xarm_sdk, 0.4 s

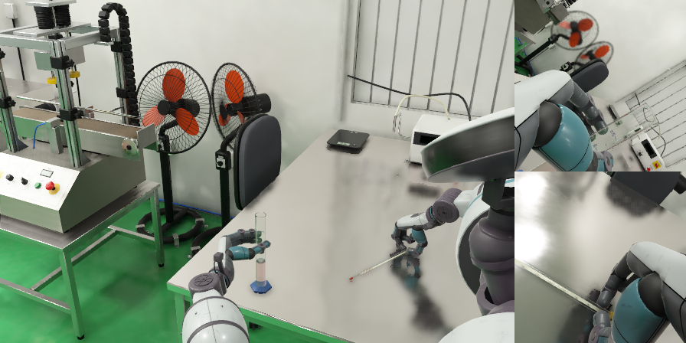R 351 -855 -1, 0 -1 -100, 88 -48 0, 0, tips 24 43 133, 28 68 135, 9 54 87. L 709 -471 165, -56 -83 0, -83 56 0, 26, tips 21 -34 153, 30 -80 154, 6 -81 154. Camera 168 636 957, 40 -81 -42, -90 -44 -1
right.set_servo_cartesian([351.2, -854.6, -0.6, 179.9, 0.7, 61.2])
right.set_gripper_position(0)
right.move_thumb(24.3, 43.1, 133.5)
right.move_index(27.8, 68.4, 135.3)
right.move_middle(8.7, 54.5, 86.6)
left.set_servo_cartesian([709.5, -471.3, 165.3, 38.1, -89.8, 18.2])
left.set_gripper_position(184)
left.move_thumb(21.1, -34.3, 152.7)
left.move_index(29.9, -80.2, 154.1)
left.move_middle(5.7, -80.8, 154.4)

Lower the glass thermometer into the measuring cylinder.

right.set_servo_cartesian([352.0, -854.1, 18.1, 179.3, 0.4, 61.2])
right.move_thumb(25.0, 46.6, 132.4)
right.move_index(28.3, 65.1, 134.1)
right.move_middle(8.7, 54.5, 86.8)
left.set_servo_cartesian([709.4, -471.6, 165.3, 39.7, -89.8, 16.5])
left.set_gripper_position(78)
left.move_thumb(22.1, -44.9, 150.2)
left.move_index(29.7, -73.8, 152.3)
left.move_middle(5.8, -77.3, 153.4)
